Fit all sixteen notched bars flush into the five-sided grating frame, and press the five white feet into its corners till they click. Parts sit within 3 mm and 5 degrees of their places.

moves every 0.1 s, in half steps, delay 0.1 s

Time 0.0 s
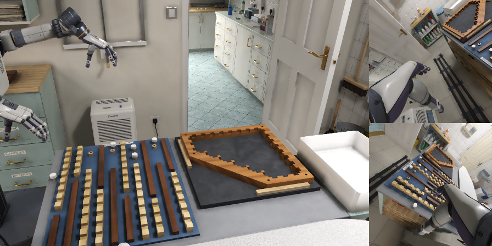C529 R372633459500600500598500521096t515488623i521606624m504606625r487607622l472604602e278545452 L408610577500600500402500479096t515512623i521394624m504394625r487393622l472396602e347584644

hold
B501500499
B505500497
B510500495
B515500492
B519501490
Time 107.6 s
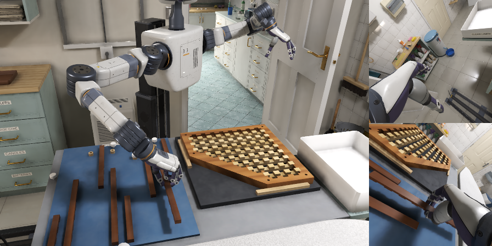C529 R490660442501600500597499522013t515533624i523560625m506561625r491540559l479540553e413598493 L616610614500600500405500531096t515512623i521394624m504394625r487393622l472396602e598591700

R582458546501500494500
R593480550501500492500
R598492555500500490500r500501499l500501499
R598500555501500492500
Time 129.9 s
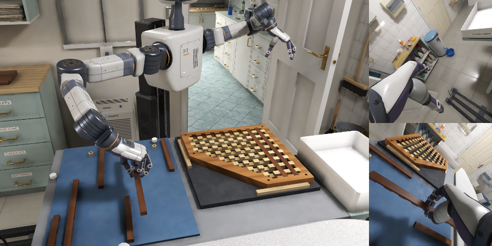C529 R466654442504600500597496522013t515533624i524560625m506561625r490541557l478541552e402596502 L616610614500600500405500531096t515512623i521394624m504394625r487393622l472396602e598591700

R607500552501500492500t503517494r500501499
R605500552503500491500
R605500552503500491500t502516495i499490497m500493497r500501499
R608500554500498490500
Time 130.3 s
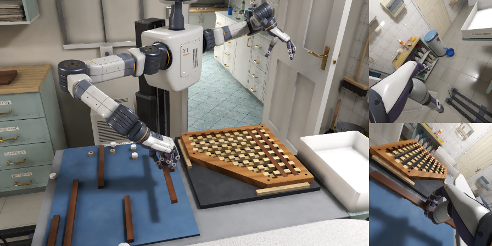C529 R491654454510599502597490522013t515533624i524560626m506561625r490542556l478542551e405597499 L616610614500600500405500531096t515512623i521394624m504394625r487393622l472396602e598591700

R606500554500500490500i499491497
R606500554501500492500t502515495
R605500552501500492500t502514496m499494498
R605500552501500492500i498492498
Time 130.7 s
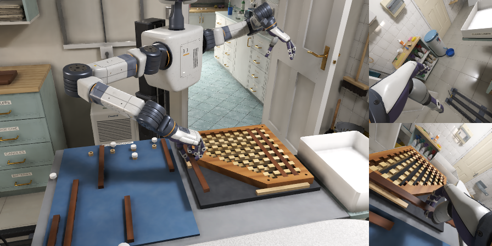C529 R513654465516599502596484522013t515532624i524560626m507561625r490543556l478542551e412599493 L616610614500600500405500531096t515512623i521394624m504394625r487393622l472396602e598591700

R605500552501500492500i498493498
R605498552501500492500t502513496
R608498554500500490500t501512496m500495498
R608500554500500490500
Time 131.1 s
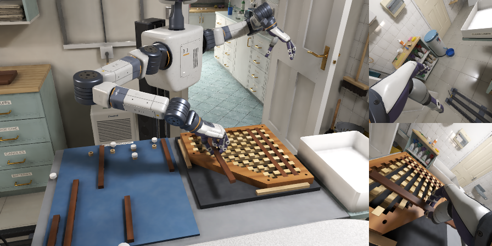C529 R532654474520598503595480522014t515532624i524560626m506561625r490543556l478542551e420602488 L616610614500600500405500531096t515512623i521394624m504394625r487393622l472396602e598591700

R605502552501500492500t501511497i499493498m500496498e578514465
R605500552501500492500t501512497m500495498
R603502550499500492500
R597514549499500492500t502513496
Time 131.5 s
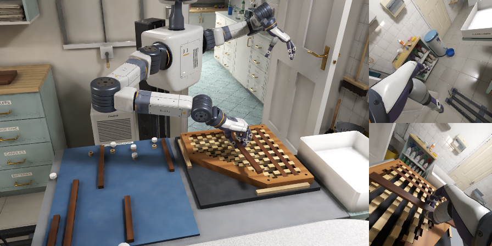C529 R556654486526596503594474522014t515532624i524560626m507561625r490543556l478542551e440606480 L616610614500600500405500531096t515512623i521394624m504394625r487393622l472396602e598591700

R582524542501500494500
R553532526501500496500t502511497
R524532512i499494498m499496498
R507520505t501510497
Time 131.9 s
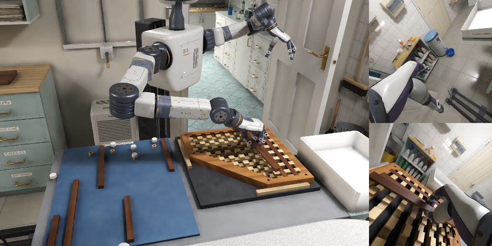C529 R569660493529596504593471522014t515532624i524560626m507561625r490543556l478542551e452610478 L616610614500600500405500531096t515512623i521394624m504394625r487393622l472396602e598591700

hold
Rt501511497
Rt501513496i499493497m500495498
hold
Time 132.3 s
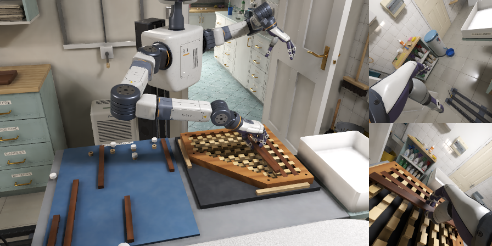C529 R569661493529596503593471522014t515532624i524560626m506561625r490543556l478542551e452610478 L616610614500600500405500531096t515512623i521394624m504394625r487393622l472396602e598591700

R500504498502500498500t502514496
R500508498506502497500t502516495i499492498m500494498
R500512498t503517494i499491497m499493497
R500510498
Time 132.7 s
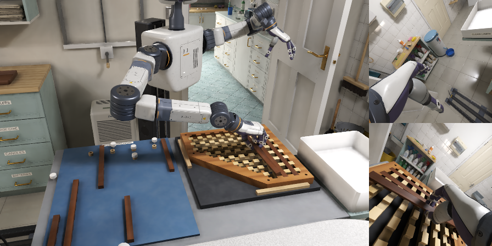C529 R569662492530595506593469521013t515533624i524560626m506561625r490543556l478542551e451611478 L616610614500600500405500531096t515512623i521394624m504394625r487393622l472396602e598591700

R500508502502500500500t502516495
R499504506
R499504506504500501500
R498506502507500503500
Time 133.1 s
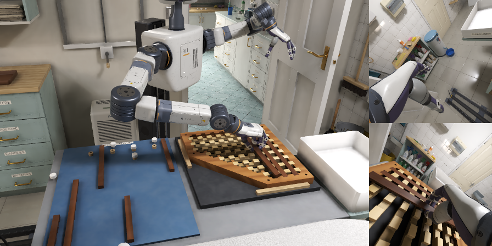C529 R569664493530595507593469520013t514532624i525560625m506561625r490543556l478542551e451612478 L616610614500600500405500531096t515512623i521394624m504394625r487393622l472396602e598591700

R500506498505500505500
R500502498500500510500
R498500498496500513500
R498500498496500515500e514482496
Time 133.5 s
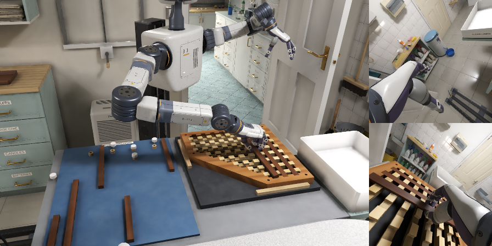C529 R568664493524597508595474520013t515532624i525560625m506561625r490543556l478542551e453611478 L616610614500600500405500531096t515512623i521394624m504394625r487393622l472396602e598591700

R498500498497500517500
R502498500495500519500
R506498501495500521500
R506500501495500521500
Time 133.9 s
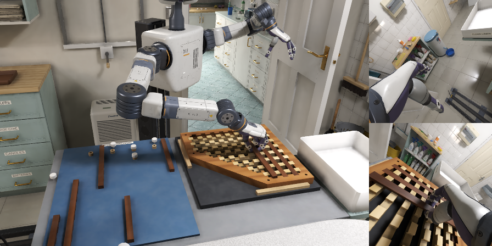C529 R568665493512599505597487520013t515533624i525560625m506561625r490543556l478542551e458608477 L616610614500600500405500531096t515512623i521394624m504394625r487393622l472396602e598591700

R506498501498500514500
R502498500499500506500
R500498500
hold
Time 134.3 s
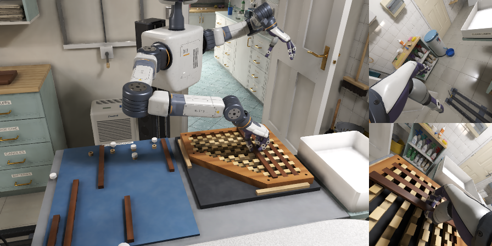C529 R568665493505600504598494520013t515532624i525560625m506561625r490543556l478542551e462607477 L616610614500600500405500531096t515512623i521394624m504394625r487393622l472396602e598591700

hold
R502500500498500498500
hold
R500500500496500499500
R500500500
